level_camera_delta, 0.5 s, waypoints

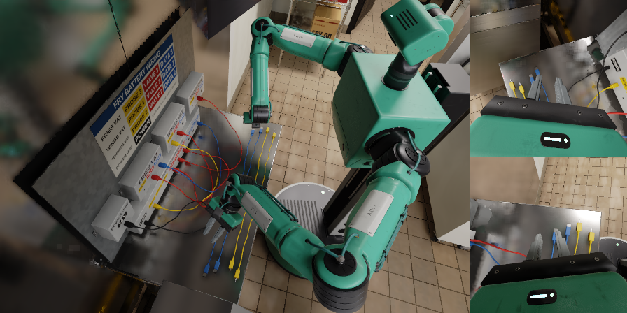R 136 930 933, -3 79 61, 100 1 4, 28. L -34 862 332, -43 79 -43, -71 0 71, 28. Base. Camera 1043, 4 79 61, 100 -5 0

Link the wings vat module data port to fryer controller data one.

R505551505500530499500 L489584449499459499500 B500500500
